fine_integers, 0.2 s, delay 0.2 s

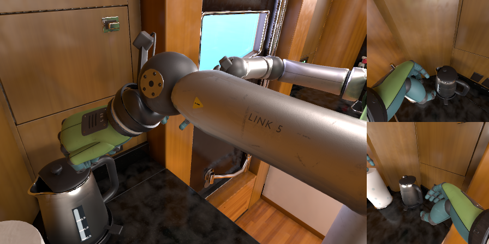R 603 155 279, 8 65 -75, 99 5 15, 39, tips 15 22 124, 21 75 125, 4 77 125, -12 79 122, -27 81 109. L 644 421 362, 30 -35 -89, -82 -57 -5, 24, tips 15 -19 124, 15 -74 125, 6 -44 75, -10 -40 66, -22 -39 60. Camera 386 689 640, 29 -80 -53, -93 -36 4
60347,15509,27906,-17472,-19426,-8045,3865,1531,2250,12401,2096,7523,12538,407,7706,12518,-1242,7884,12174,-2728,8086,10919,64370,42122,36225,25548,-13508,6566,2447,1515,-1938,12415,1521,-7418,12525,609,-4352,7459,-1001,-4001,6601,-2167,-3891,5971

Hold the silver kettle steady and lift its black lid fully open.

65517,19213,22098,-17105,-16348,-10521,4764,1473,1558,12468,2093,7823,12587,409,7809,12488,-1245,7864,12171,-2713,8138,10937,69975,41610,33363,24825,-12056,8912,2472,1513,-1928,12414,1510,-7434,12526,600,-4356,7473,-1005,-4006,6590,-2149,-3898,5968
